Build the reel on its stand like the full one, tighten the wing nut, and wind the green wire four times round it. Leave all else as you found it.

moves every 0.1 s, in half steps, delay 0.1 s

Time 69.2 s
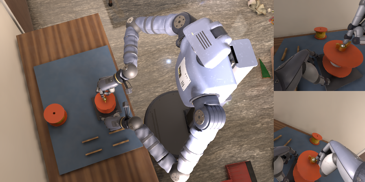C569 R459858384475594476405472488000t521544580i517549625m506543574r490540566l478538559e500836479 L466884364480581555595501533056t521502625i517405626m506456566r490459560l479460554e552850284

R532502493 Li498504500
R528500484i500498499 Lt495497500i498502500m500500501r500500501l500500501
R518502487 Lt495498500m500500502l501501502
Lt495499500i498501500m500500503r500500502
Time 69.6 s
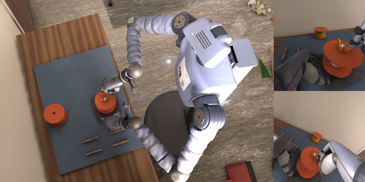C569 R465858383475594476405472488000t521544580i517547624m506543574r490540566l478538559e500838477 L466884364480581555595501533057t521502625i518404626m506456567r490459560l478459554e552850284

Ri500501500 Lt494500500m500500503r500500502l501501502
Li497500500r500500502l500500502
R500500496 Lm500500502r500500502l500500502
R503500483 Lm500500502r500500502
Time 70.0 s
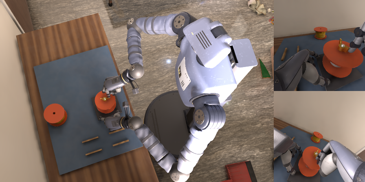C569 R466859383475594476405472488000t521544580i518546624m506543574r490540566l478538559e500838477 L466884364480581555595501533057t521502625i517404626m506456570r490459562l479460556e552850284

R504502471 Ll500500501
R497502466 Li498500500
R486500467 Lm500500501r500500501l500500501
R474500475
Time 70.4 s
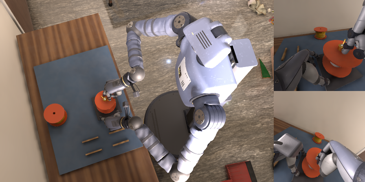C569 R466859377475594476405472488000t521544580i518545623m506543574r490540566l478538559e499840470 L466884364480581555595501533056t521502625i517404626m506456572r490459564l478460558e552850284

R468502485i498507502e487490487
R464502495 Lt494501500
R463502507i498508502
R467502519i499505502
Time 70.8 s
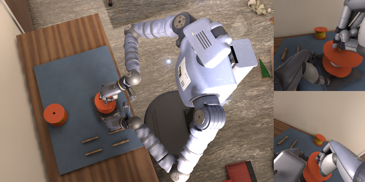C569 R460858374475594476405472488000t521544580i518546624m506543574r490540566l478538559e497838469 L466884364480581555595501533056t521501625i517404626m506456573r490459565l478460558e552850285

R477502525i499506502
R486502531 Lt494500500i497501500
R496502533i499505501 Lt494499500i498502500m500500499r500500499l501500499
R507504532 Lm500500498
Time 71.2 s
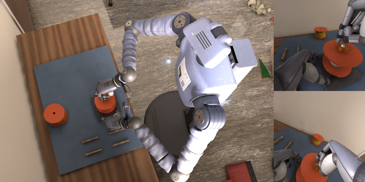C569 R456858380475594476405472488000t521544580i517550625m506543574r490540566l478538559e498836475 L466884364480581555595501533056t521501625i518404626m506456573r490459565l478460558e552850285

R518504527i499501500 Lt494497500i498504500r500500498l500500498
R528502515 Lm500500497r500500497l500500498
R532502506e505502506 Lt494498500i497503501
R532502493 Lt494499500i497502500m500500499r500500499
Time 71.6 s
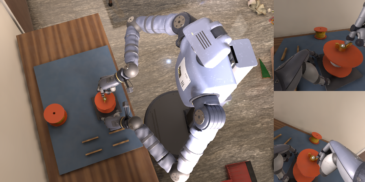C569 R461859385475594476405472488000t521544580i516552626m506543574r490540566l478538559e501837479 L466884364480581555595501533056t521502625i518404626m506456570r490459562l479460556e552850285

R527502482i500499499 Li497501500
R520502472i500498499 Li497502500m500500501r500500501l500500501
R512500465i500498499
R499500462 Li497501500m500500501
